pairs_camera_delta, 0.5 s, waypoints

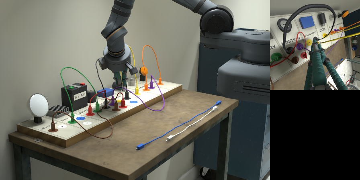R -57 -24 1712, 5 59 80, 7 -81 59, 14. Base. Camera 585, 1 -96 -29

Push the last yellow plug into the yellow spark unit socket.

position x=+0 y=+4 z=+1 rotation rx=+0.0 ry=-0.2 rz=+0.0 grip=-14 | base forward=+0 left=+0 turn_left=+0.0
